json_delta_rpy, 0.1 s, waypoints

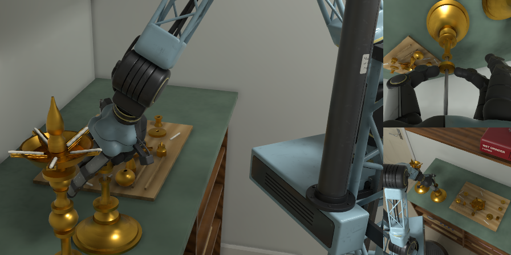R 291 529 188, 48 15 -87, -28 96 1, 31, tips 0 -29 159, 30 95 176, 0 25 160, -30 95 176. Base. Camera -689 796 756, 81 -39 -43, -42 -91 3

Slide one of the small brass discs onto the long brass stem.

{"arm": {"position": {"x": -0.8, "y": 0.1, "z": -25.1}, "grip": 0.11, "thumb": {"thumb_x": 0.0, "thumb_y": 14.6, "thumb_z": -7.6}, "index": {"index_x": 0.0, "index_y": -0.1, "index_z": 0.1}, "middle": {"middle_x": 0.0, "middle_y": -22.9, "middle_z": -11.9}, "ring": {"ring_x": 0.0, "ring_y": 0.2, "ring_z": 0.0}}, "base": {"forward": 0.2, "left": 0.0, "turn_left": 0.0}}
